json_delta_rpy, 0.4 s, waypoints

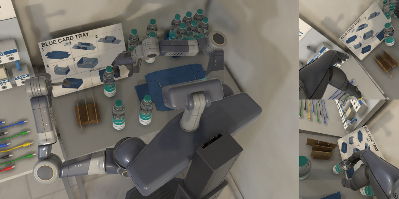R 499 -38 265, 0 0 -100, 81 58 0, 42, tips 15 18 124, 24 75 126, 6 75 125, -10 40 66, -22 39 59. L 528 310 353, 0 0 -100, -91 42 0, 96, tips 15 12 123, 21 -106 124, 4 -106 125, -13 -107 122, -28 -104 102. Base. Camera -351 547 1635, 41 -37 -84, -59 -81 7

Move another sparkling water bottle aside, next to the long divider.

{"right": {"position": {"x": -95.5, "y": 94.0, "z": 2.6}, "rotation": {"roll": 0.1, "pitch": 0.1, "yaw": 8.5}, "thumb": {"thumb_x": -0.2, "thumb_y": -0.4, "thumb_z": 0.0}, "index": {"index_x": 0.0, "index_y": 0.4, "index_z": 0.2}, "middle": {"middle_x": 0.0, "middle_y": -0.5, "middle_z": -0.1}, "ring": {"ring_x": -0.1, "ring_y": 0.0, "ring_z": 0.1}, "little": {"little_x": 0.4, "little_y": 0.0, "little_z": -0.5}}, "left": {"position": {"x": 0.0, "y": 0.8, "z": -0.4}, "rotation": {"roll": 0.1, "pitch": 0.0, "yaw": 0.0}}}
